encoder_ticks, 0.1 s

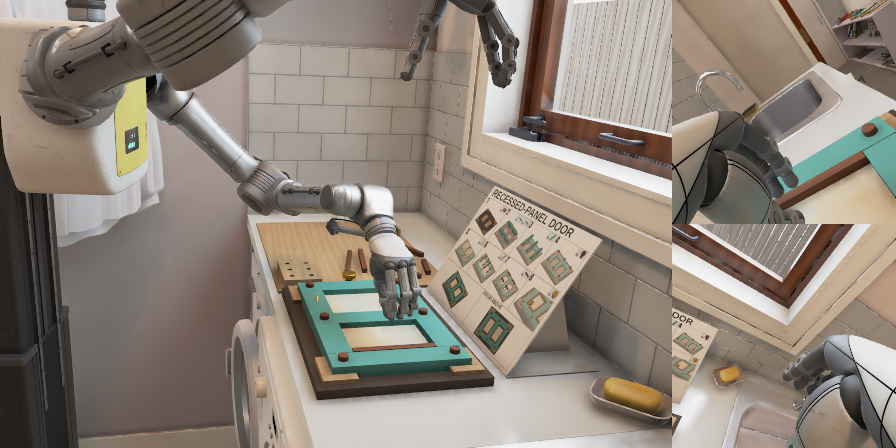R joints 79 74 -38 94 -104 96 -140, 626 -318 527, 0 0 -100, 99 -10 0, 104, tips 9 -10 133, 25 112 135, 7 113 135, -11 113 131. L joints 39 20 -50 97 56 -48 -15, 605 -106 90, 9 -31 -95, -26 91 -32, 20, tips 16 -32 134, 25 -68 135, 6 -69 135, -12 -69 131. Torso joints 915. Base. Camera 423 -1147 560, 7 96 -28, 100 -6 5
2949,2894,1619,3114,862,3136,449,104,9,-10,133,25,112,135,7,113,135,-11,113,131,2494,2273,1482,3147,2685,1499,1878,20,16,-32,134,25,-68,135,6,-69,135,-12,-69,131,915,0,0,2048

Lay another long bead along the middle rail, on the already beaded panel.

2949,2894,1619,3114,862,3135,449,104,9,-10,133,25,112,135,7,113,135,-11,113,131,2435,2318,1511,3220,2589,1474,1975,20,15,-32,134,25,-68,135,6,-68,135,-12,-69,131,915,0,0,2048
